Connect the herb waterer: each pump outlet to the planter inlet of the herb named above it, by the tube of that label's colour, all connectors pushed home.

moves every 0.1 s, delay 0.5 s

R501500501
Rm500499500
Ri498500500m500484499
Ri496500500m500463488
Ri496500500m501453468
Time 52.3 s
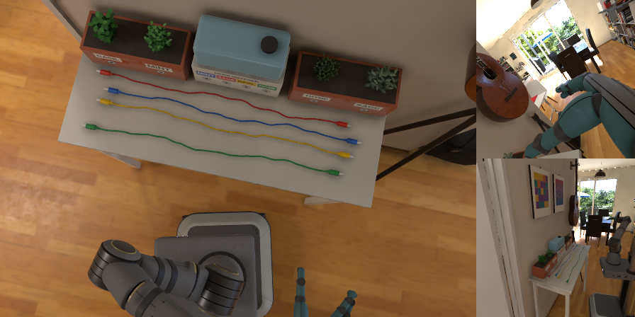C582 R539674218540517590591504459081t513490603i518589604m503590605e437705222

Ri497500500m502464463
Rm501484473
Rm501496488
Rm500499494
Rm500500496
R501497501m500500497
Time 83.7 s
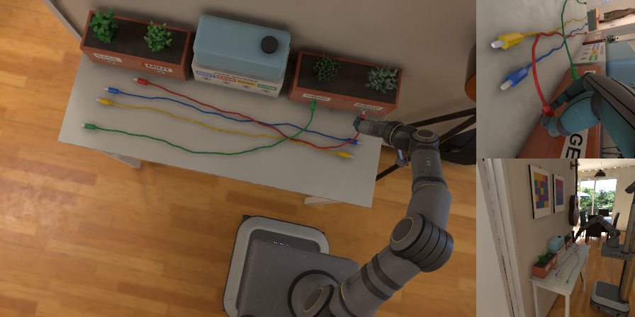C582 R592772317509587549401500517004t513527604i513550605m506537554e586682237

hold
R502499502500500501500t500515495i503485495
R503499503499499501500t501524490i504477490
R503499505t501527488i504474487
R503500506499499500500t501527487i504473486
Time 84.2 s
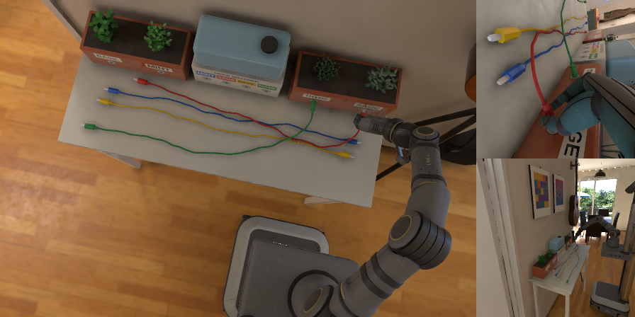C582 R592772318509587549401500517004t514527604i513550605m506537554e586683237

R503499508m500501499
R503500508
R504499509
R504500510
R504500512
R504500512t501525488i505472485
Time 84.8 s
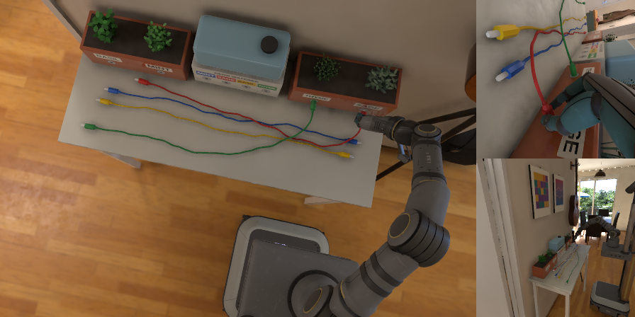C582 R593772319507587548401500515003t514529604i514551605m506537553e586685239

hold
hold
R503500508
hold
hold
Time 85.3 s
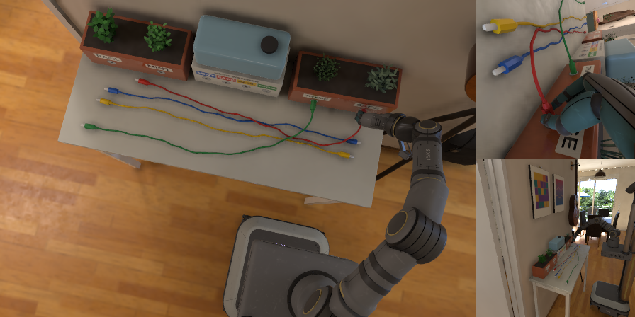C582 R593772321507588548401500515003t515529604i514551606m506538553e586687240

R503500504
R502500501
R502500498
R501500497500501500500
R501500497
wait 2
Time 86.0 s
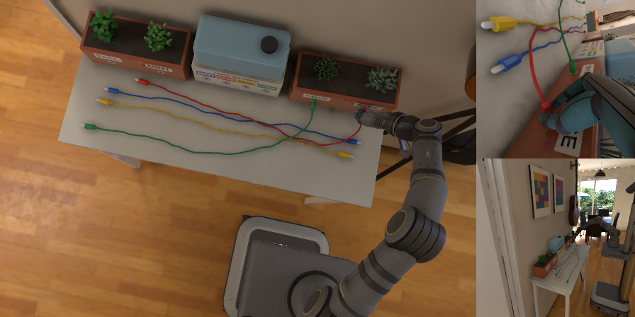C582 R593772321507588548401500515003t516529604i514551605m506538553e586687240

Rt503525488
hold
Rt502520492i504478491
R502500500t501507498i501492498
R502499499t500499500i500501500
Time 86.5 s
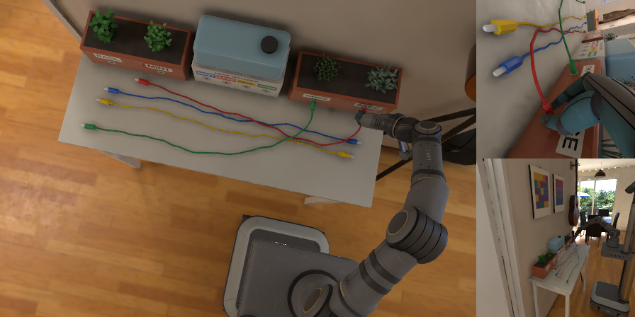C582 R593772321507588548401500516003t514529604i513552606m506538553e586686239

R501494497t500499500
R500488494t500498500i500501499
R496479489499502500500t500497500i500500499
R492474485497505501500t500494500i500504499m500500501
R488475484493509502500t499493500i500505500m500499505
R484479487490514503500e484475486
R481485490489517504500m499500505
R480490492488518504500m499500505
R479494493488518505500t500499501
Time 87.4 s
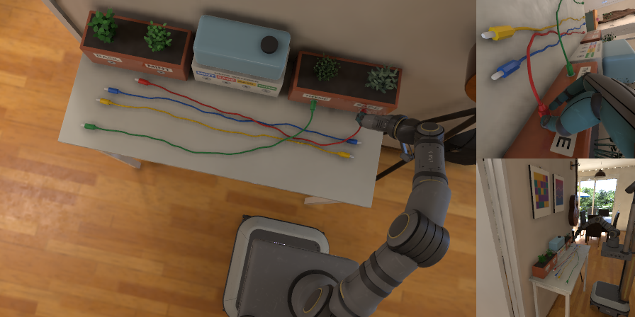C582 R593768319508588548401500517006t514527604i513554605m506538553e585682238

R478496495488518505500m500499503
R477497495489518506500
R478498495489518507500m500500501
R478499495490519508500m500500501
R478498496490519509500
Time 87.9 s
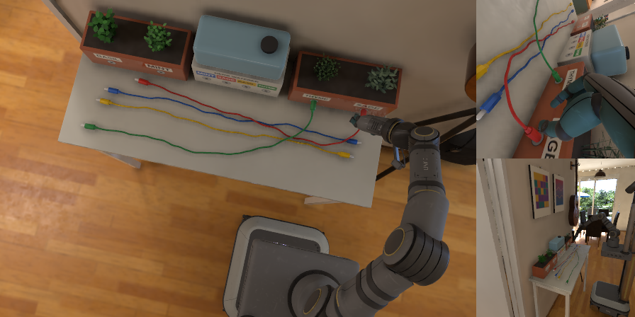C582 R585760312513594531408500539015t513521604i513559605m505537560e576671231

R478498496491519509500
R479499495491518509500
R479499495492518510500
R479499495492518510500
R479499495493518511500
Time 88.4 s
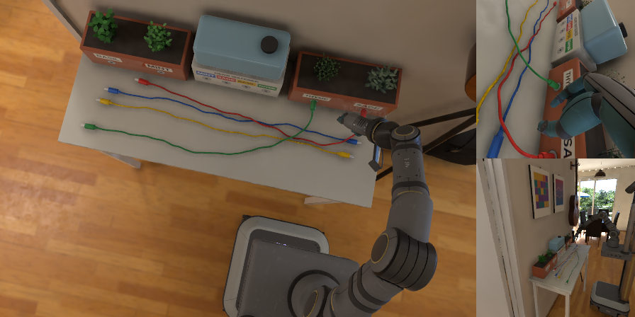C582 R575759309509599511423500564015t513520605i513559605m505536562e569667230

R479500495493519511500
R479500494494519512500
R479500494495518512500
R479499494496518512500
R479500494496518512500
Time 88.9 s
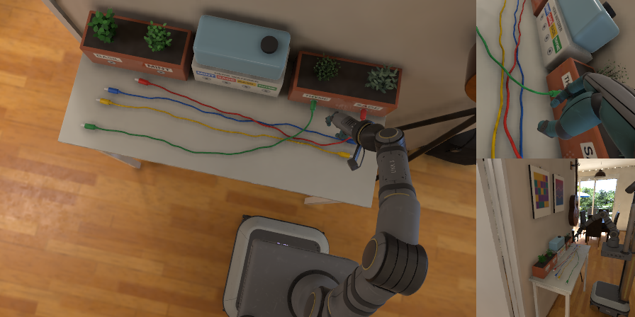C582 R565758306495600497444500583015t513520605i513559605m505536562e565665228

R479500494497518512500
R479500494497518513500
R480501494498519513500
R480501494499519513500
R479501494500518513500
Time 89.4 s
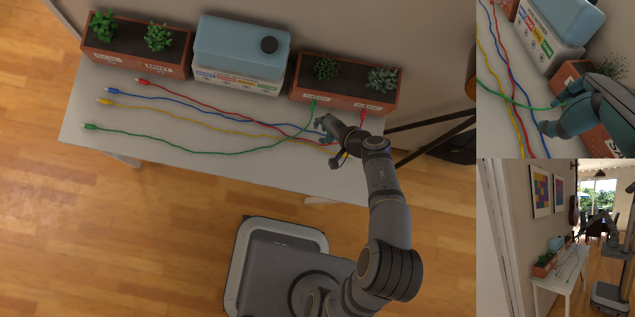C582 R556758304477597493468499595015t513520605i513559605m505536562e562663226

R479500493501517512500
R479500493501515511500
R480501494501513509500
R481501495501509506500
R483501496501506504500
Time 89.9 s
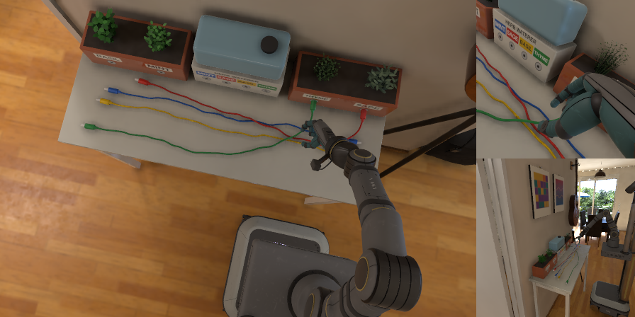C582 R544759301455589500500500600015t513520605i513559605m505536562e561660222

R489500497500503502500
hold
hold
hold
hold
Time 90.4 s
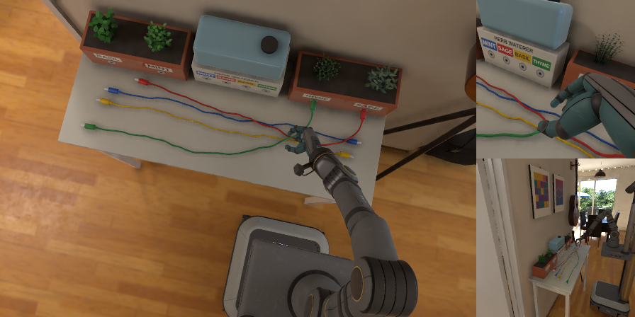C582 R535759299445582511519500598015t513520605i513559605m505536562e558659220

B500505500
B501512500
B501521500
B501530500
B502538500
B502545500
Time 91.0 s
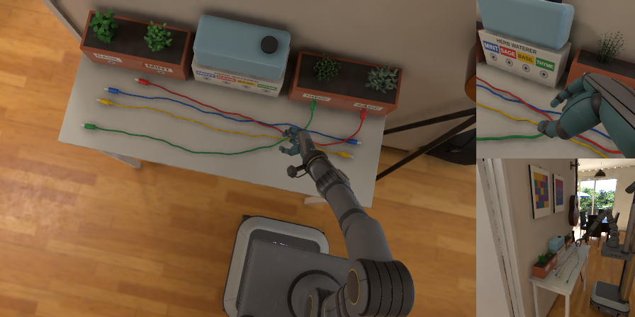C582 R532759298444582512521500598015t513520605i513559605m505536562e556659220

B502551500
B503557500
B503562500
B503566500
B503569500
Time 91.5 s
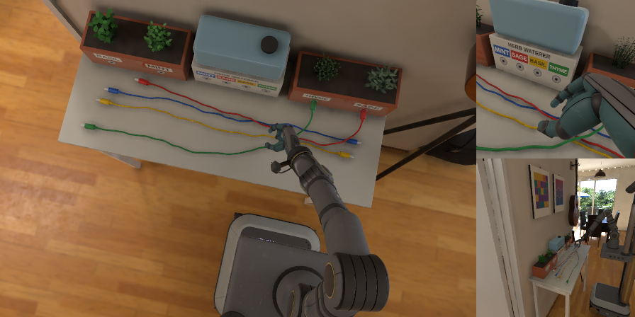C582 R520759301444582512521500598015t513520605i513559605m505536562e545659223

B503570501
B503570501
B503570500
B504568500
B503565500
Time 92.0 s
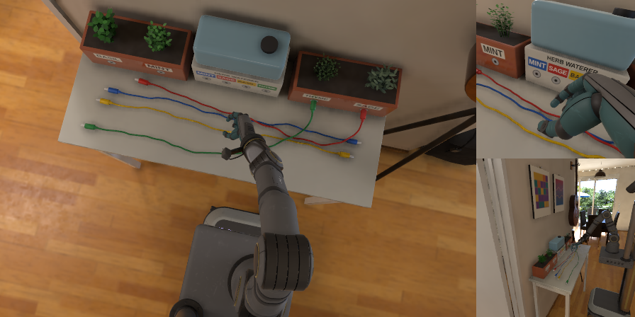C582 R490759309444582512521500598015t513520605i513559605m505536562e514659231

B503562500
B503557500
B503551500
B502544500
B501537500
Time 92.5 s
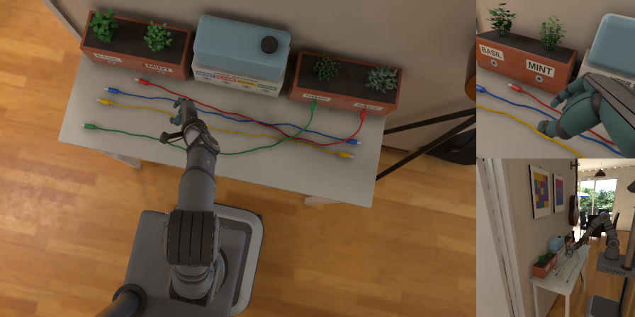C582 R453759318444582512521500598015t513520605i513559605m505536562e477659240

B501529500
B501520500
B501511500
hold
hold
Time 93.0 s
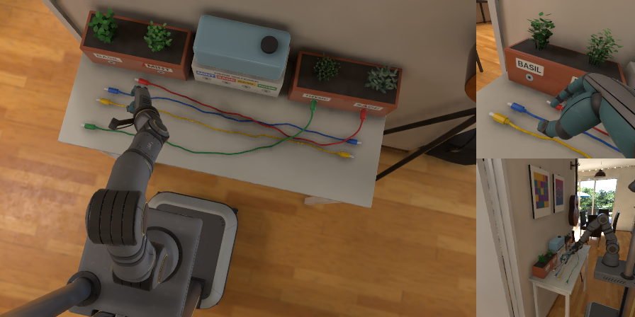C582 R422759326444582512521500598015t513520605i513559605m505536562e445659249

hold
hold
R498504501
R496510502
R492517503
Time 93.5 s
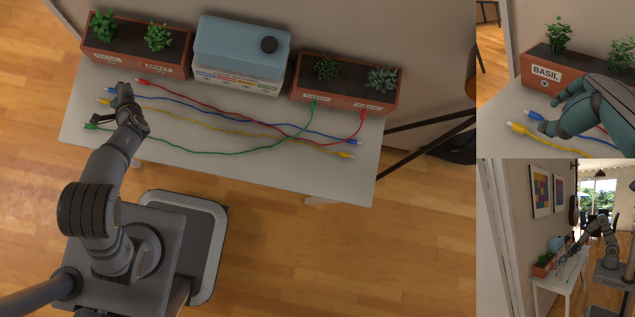C582 R415759328444582512521500598015t513520605i513559605m505536562e440659250

R488523504
R487527504
R487527504
R489522503
R492516502
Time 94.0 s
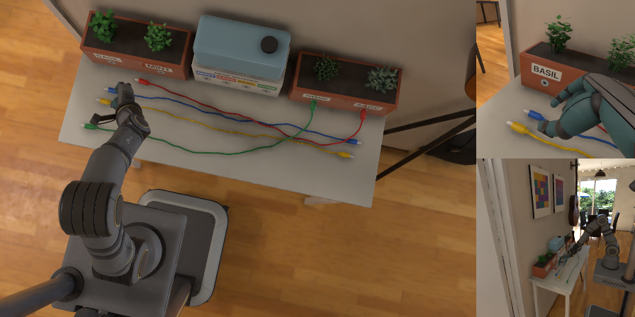C582 R414761329444582512521500598015t513520605i513559605m505536562e439660253

R496509502
hold
R500501500
hold
hold
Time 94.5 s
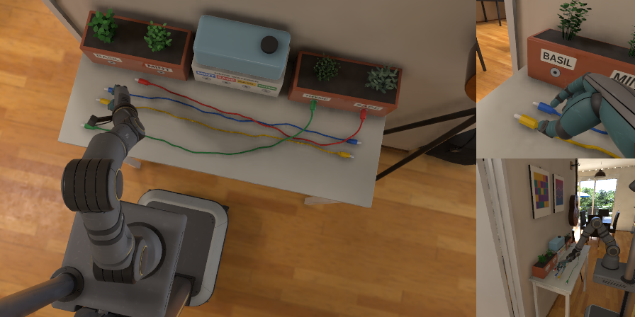C582 R409771330444582512521500598015t513520605i513559605m505536562e437665262

hold
R497504501
R493509501
R490514502
R488517502
R489515502
R491512501
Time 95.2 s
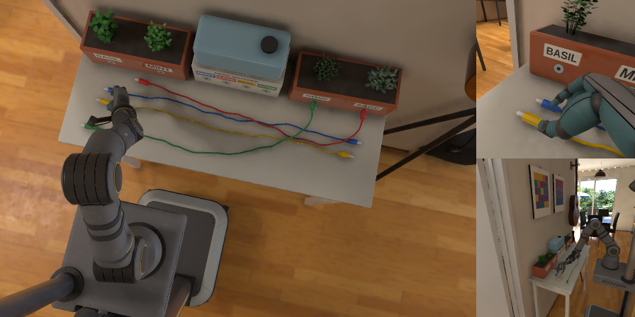C582 R408774330444582512521500598015t513520605i513559605m505536562e436667264

R496507501
hold
hold
hold
hold
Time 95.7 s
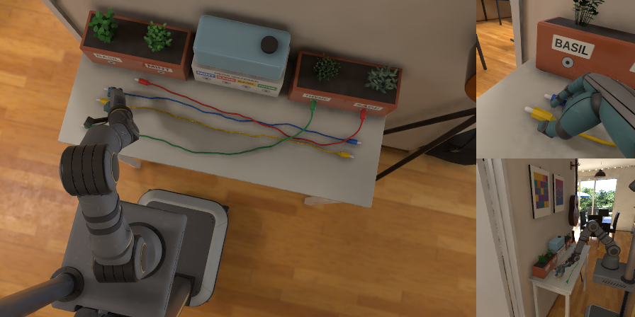C582 R403780331444582512521500598015t513520605i513559605m505536562e433672269

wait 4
R501501500t500506500i500495500
hold
Ri500495500
Rt499506499i500495500
Rt499506499i500495500
R500498500i501495500
R500493500t499501499i500497499
